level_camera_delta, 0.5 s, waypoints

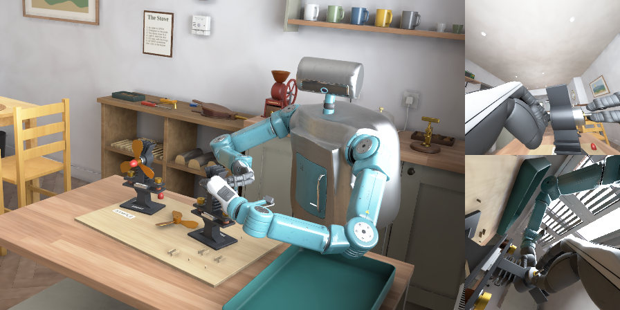R 24 524 1440, -66 1 -75, 73 -26 -64, 12, tips 15 33 124, 21 61 125, 4 60 126. L -33 521 1365, -41 37 83, 65 76 -2, 0, tips 21 -44 80, 18 -47 124, 6 -43 74. Base. Camera 707, 2 29 96, 100 -7 0

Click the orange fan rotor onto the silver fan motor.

R509505539511509478532t500484500i500515500m500516500 L500500500t500500500i500499500m500500500 B500500500
